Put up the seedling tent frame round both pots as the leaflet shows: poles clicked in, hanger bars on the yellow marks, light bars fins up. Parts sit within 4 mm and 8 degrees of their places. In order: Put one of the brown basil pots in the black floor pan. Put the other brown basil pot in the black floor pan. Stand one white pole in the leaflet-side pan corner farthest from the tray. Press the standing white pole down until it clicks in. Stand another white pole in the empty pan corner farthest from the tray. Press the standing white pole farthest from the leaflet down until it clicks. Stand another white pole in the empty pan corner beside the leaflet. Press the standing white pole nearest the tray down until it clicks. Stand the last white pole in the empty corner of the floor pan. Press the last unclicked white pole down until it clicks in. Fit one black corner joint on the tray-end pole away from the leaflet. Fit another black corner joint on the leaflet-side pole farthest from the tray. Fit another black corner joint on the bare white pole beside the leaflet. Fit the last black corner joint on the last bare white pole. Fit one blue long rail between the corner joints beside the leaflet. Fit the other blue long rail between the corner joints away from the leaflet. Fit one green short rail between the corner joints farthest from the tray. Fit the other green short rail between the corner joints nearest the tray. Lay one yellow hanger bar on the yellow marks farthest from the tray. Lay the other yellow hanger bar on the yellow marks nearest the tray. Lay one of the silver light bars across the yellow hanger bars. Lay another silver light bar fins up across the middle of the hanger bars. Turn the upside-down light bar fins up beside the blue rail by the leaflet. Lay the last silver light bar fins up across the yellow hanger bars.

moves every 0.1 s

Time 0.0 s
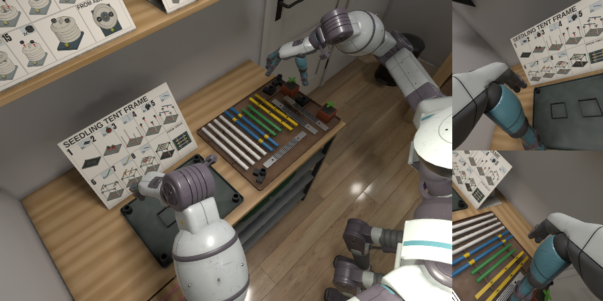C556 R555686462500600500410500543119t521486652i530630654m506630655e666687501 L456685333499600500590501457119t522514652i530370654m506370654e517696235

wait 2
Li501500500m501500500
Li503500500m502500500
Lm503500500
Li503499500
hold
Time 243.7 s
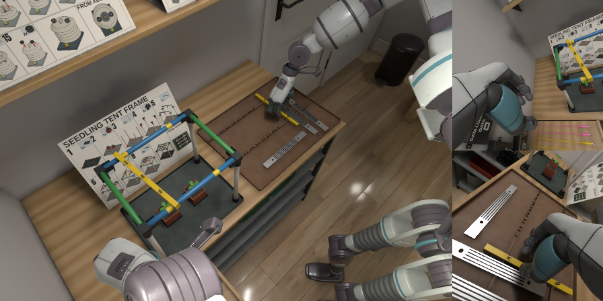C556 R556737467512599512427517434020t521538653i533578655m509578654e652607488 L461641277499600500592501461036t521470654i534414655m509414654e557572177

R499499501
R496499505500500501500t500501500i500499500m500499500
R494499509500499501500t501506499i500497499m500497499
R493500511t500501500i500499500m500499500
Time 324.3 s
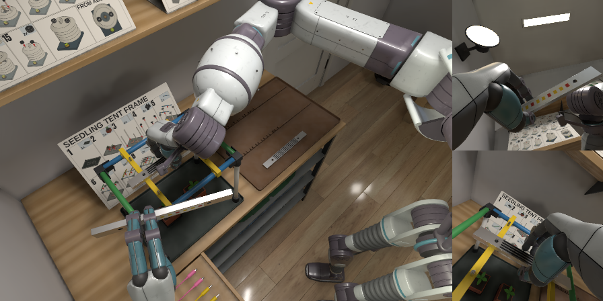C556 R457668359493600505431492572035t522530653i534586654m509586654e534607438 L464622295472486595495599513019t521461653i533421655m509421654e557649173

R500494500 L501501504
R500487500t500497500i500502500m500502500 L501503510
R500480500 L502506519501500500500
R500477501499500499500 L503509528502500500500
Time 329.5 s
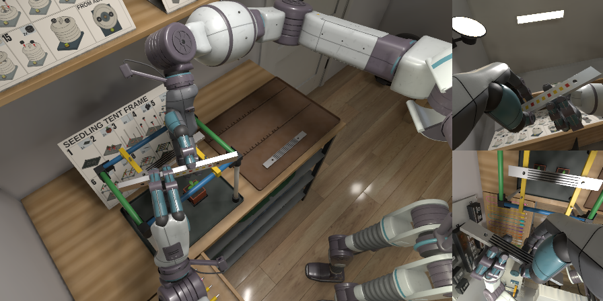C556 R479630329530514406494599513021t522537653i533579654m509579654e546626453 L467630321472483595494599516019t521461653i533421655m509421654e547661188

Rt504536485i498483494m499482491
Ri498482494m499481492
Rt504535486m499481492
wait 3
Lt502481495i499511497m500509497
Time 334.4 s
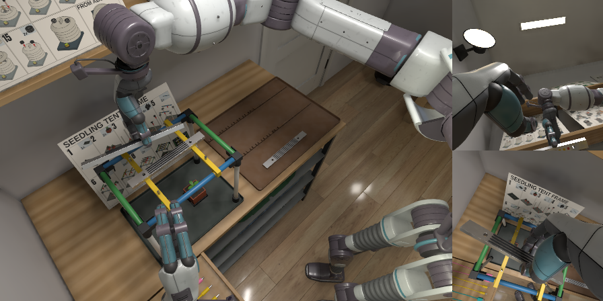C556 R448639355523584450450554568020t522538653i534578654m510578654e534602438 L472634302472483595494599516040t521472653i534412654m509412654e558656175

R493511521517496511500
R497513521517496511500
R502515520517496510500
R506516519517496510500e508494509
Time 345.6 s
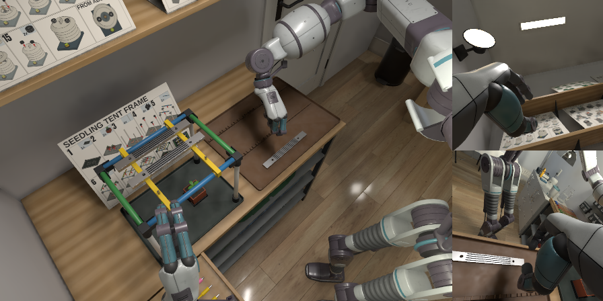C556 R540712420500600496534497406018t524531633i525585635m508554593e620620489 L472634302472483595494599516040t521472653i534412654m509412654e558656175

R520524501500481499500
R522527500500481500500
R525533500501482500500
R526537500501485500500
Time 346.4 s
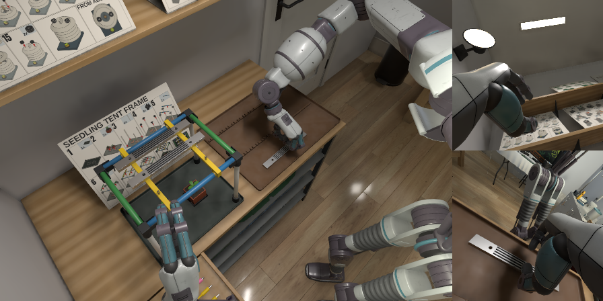C556 R557739420502600497568497427018t524531633i525585635m508554593e613625488 L472634302472483595494599516040t521472653i534412654m509412654e558656175

R499505500
hold
hold
hold
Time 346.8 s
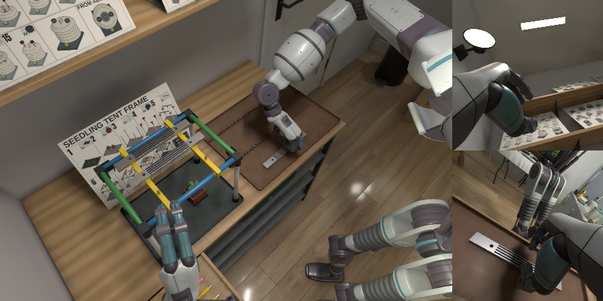C556 R557740420501600497568497427018t524531633i525585635m508554593e612625488 L472634302472483595494599516040t521472653i534412654m509412654e558656175

R500505500
R500511500
R500518500
R499522500500501500500
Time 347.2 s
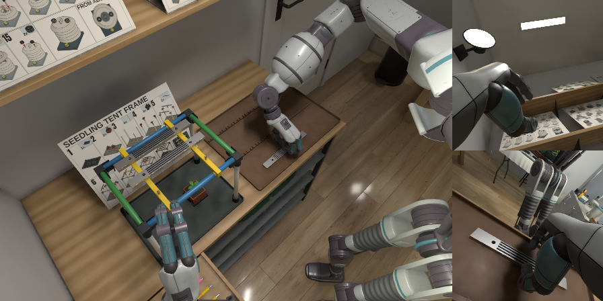C556 R557746420501600497568497427018t524531633i525585635m508554593e610627487 L472634302472483595494599516040t521472653i534412654m509412654e558656175

R500520501
R500514501
R500507500
hold
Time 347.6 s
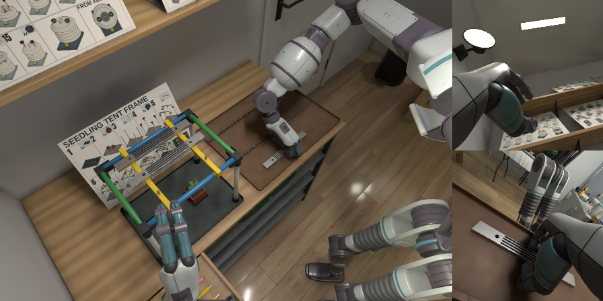C556 R557750420501600497567497426018t524531633i525585635m508554593e607629486 L472634302472483595494599516040t521472653i534412654m509412654e558656175

Rt500503500i501497500
Rt500507500i501493500
Rt500510500i501490500
Rt500501500i500499500
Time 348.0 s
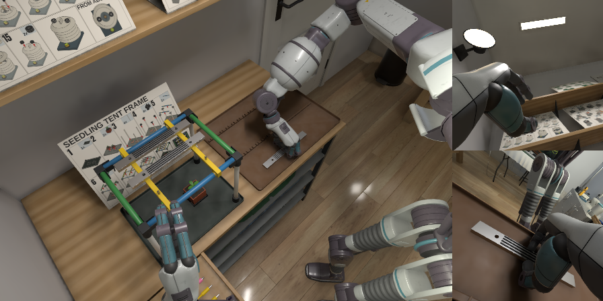C556 R557750420501600497567497426010t524537633i526579635m508554593e607629486 L472634302472483595494599516040t521472653i534412654m509412654e558656175

Rt500503499i500497498m500500497
Rt501506497i501494496m500499496
Rt501508497i501492496
Rt501509497i501491497m500500496
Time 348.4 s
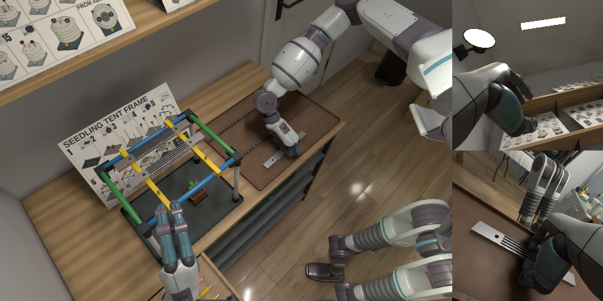C556 R557751420501600497567497426008t524538632i526579634m508553589e607629486 L472634302472483595494599516040t521472653i534412654m509412654e558656175

Rm500500496
Rm500500496
Rm500500496
R500499500t501509497i501491496m500500496
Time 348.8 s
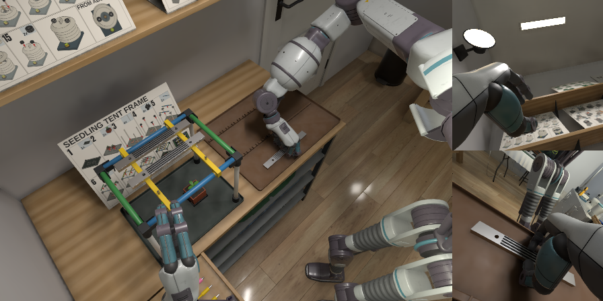C556 R557751420501600497567497426008t524538632i526579634m508554584e607629486 L472634302472483595494599516040t521472653i534412654m509412654e558656175

R500496500
R500490500t501510497i502490496m501500496
R500484500
R500484500
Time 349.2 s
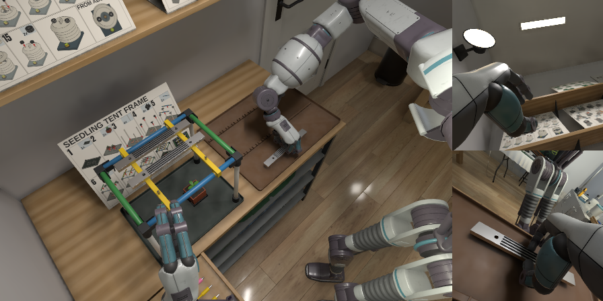C556 R557746420501600497567497426008t524538632i526579635m509554580e609628487 L472634302472483595494599516040t521472653i534412654m509412654e558656175

R500487500m500502498
R500492500
hold
hold
hold
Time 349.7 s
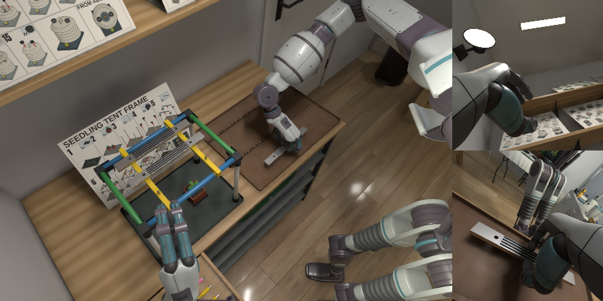C556 R557743420501600497567497426009t524538633i527579635m509556578e611627487 L472634302472483595494599516040t521472653i534412654m509412654e558656175

R500493500 L502504496
R500486500 L504510491499499500500
R499479500 L507519484496496498500
R498474499 L510526478493492496500
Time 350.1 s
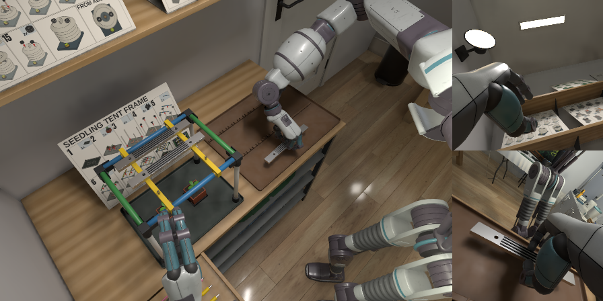C556 R557740420501600497567497426009t524538633i527579635m509556578e613625488 L473637300471484594495599515040t521472653i534412654m509412654e562656172

R491466498500502499500 L513531472491489495500
R484460497500506499500 L514534470489488495500
R476457497500511500500 L514536469488487494500
R474457496500515500500 L513536470489487494500e536482477
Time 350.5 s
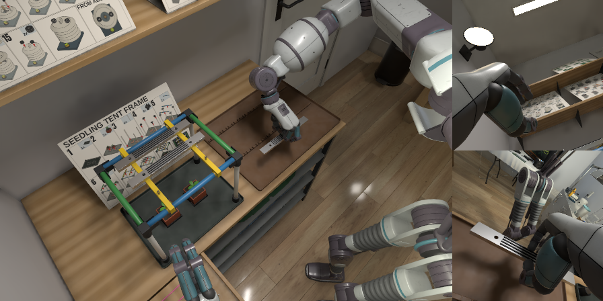C556 R551722419501600497561497421009t524538633i527579635m509556578e617622489 L478653287453502588502600499040t521472653i534412654m509412654e578652161

R474461496500518500500 L512534473490489495500
R476465496500519500500 L511529476491491495500
R478469496499519500500 L508523482494494497500
R479470495499519500500 L505513488497497499500
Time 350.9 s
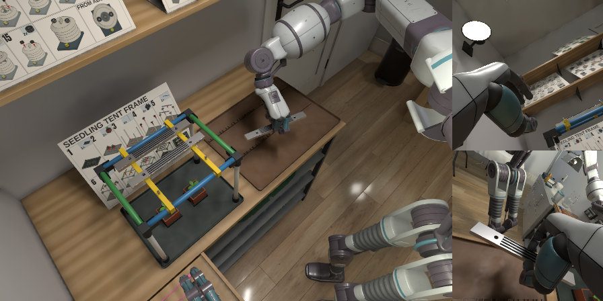C556 R540707417501600496537497407009t524538633i527579635m509556578e620619489 L482666276442516580509599487040t521472653i534412654m509412654e589646155

R479470495500519500500 L502507495
R479470495500519500500 L500502499
R479471494499520501500
R479471493499520501500
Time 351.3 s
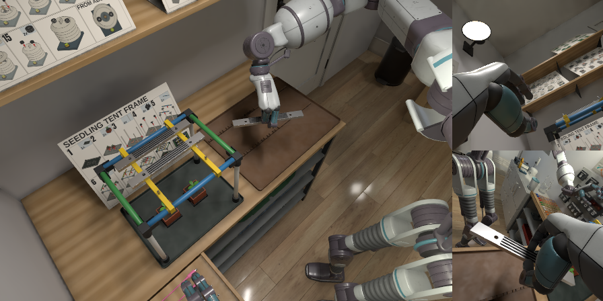C556 R531694415500600496510496401009t524538633i527579635m509556578e623618490 L482668275442516579510599487040t521472653i534412654m509412654e589645155

R480470493500519501500
R479470493500519501500
R479471492500519501500
R479471491499520501500
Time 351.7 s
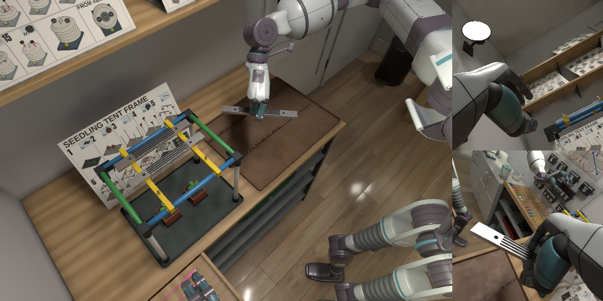C556 R522681412498600496482496402009t524538633i527579635m509556578e624616490 L483667275442516579509599487040t521472653i534412654m509412654e589645155

R479471491499520501500
R479471491500519500500
R479471490500519500500
R478472489500519501500e491493500
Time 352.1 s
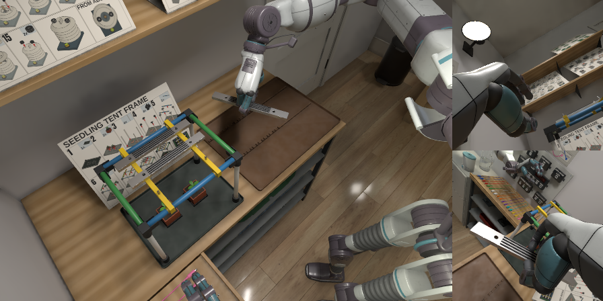C556 R514669408497600496455495411009t524538633i527579635m509556578e622615490 L483667275442516579509599487040t521472653i534412654m509412654e590645155

R478472489500520501500e490492499
R477470488500521501500e488492499
R479470487500520501500e485492498
R479473486500519501500
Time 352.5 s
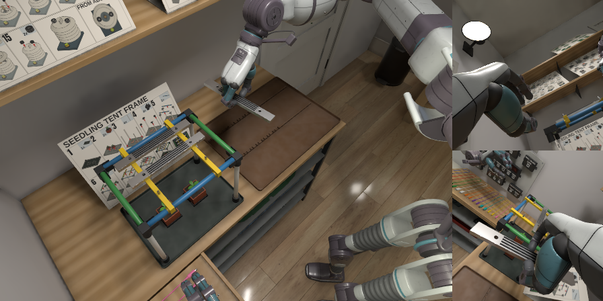C556 R504657403496600497431495427009t524538633i527579635m509556578e616612489 L483667275442516579509599487040t521472653i534412654m509412654e590645155

R479473486500520501500
R479473485500520501500
R479473484500520501500
R479474483500519500500
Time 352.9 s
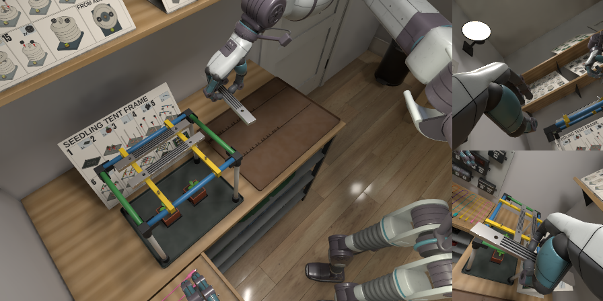C556 R495646397495600498414494450009t524538633i527579635m509556578e606608487 L483667275442516579510599487040t521472653i534412654m509412654e589645155

R479475482500519500500
R479476481500520501500e466481488
R479476479500520501500
R479477478501519501500t502510496i501490496
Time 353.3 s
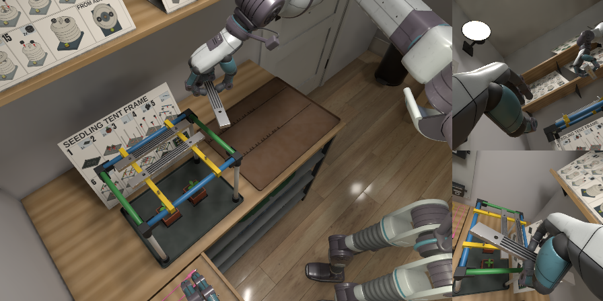C556 R487636389494600498403494476009t524538633i527579635m509556578e591601482 L483667275442516579510599487040t521472653i534412654m509412654e589646155

R480479476501519500500
R480482474500520500500
R481485472500520500500
R482488470501520500500
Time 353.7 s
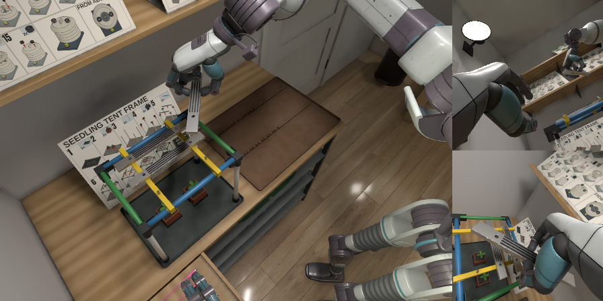C556 R478628379494600499400494504009t524538633i526579635m509556578e573593472 L483667275442516579510599487040t521472653i534412654m509412654e589645155

R483492468501519501500e456478465
R484498466501519501500e457480463
R487505466501519500500e459484462
R490512467500520500500e460490461
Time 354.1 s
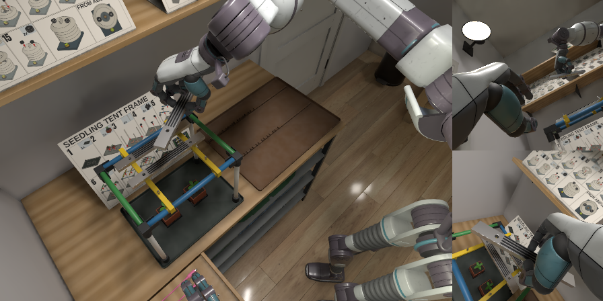C556 R472627365495600501405495532009t524538633i526579635m509556578e555586457 L483667275442516579510599487040t521472653i534412654m509412654e589646155

R492518470500520500500e463494461
R495525473501519500500
R497529476501519500500
R498535479500519500500e473499464
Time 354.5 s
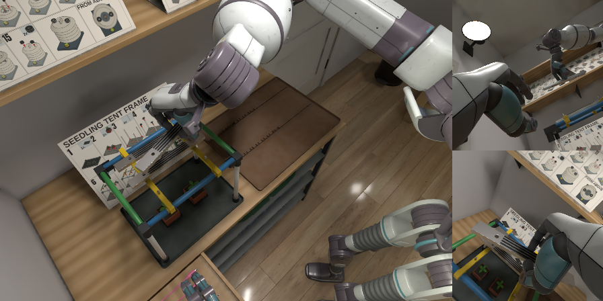C556 R469636353495600502418495558009t524538633i526579635m509556578e541585442 L482667275442516579509599487040t521472653i534412654m509412654e589645155

R499544482500517500500e478498468
R500547485501515500500e481496470
R501549491500511500500e485500476
R501545495500506500500e489508486
